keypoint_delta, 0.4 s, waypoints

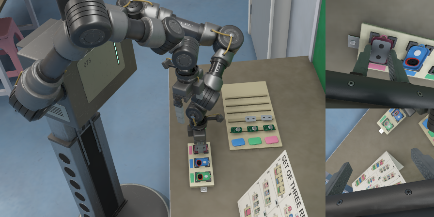R -15 928 995, 0 100 0, 52 0 85, 110. L 8 1317 1178, 0 100 0, 0 0 -100, 31. Camera 1349, -7 68 73, 99 11 0

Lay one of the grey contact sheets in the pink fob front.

R500500499 L500500500501500523501500475
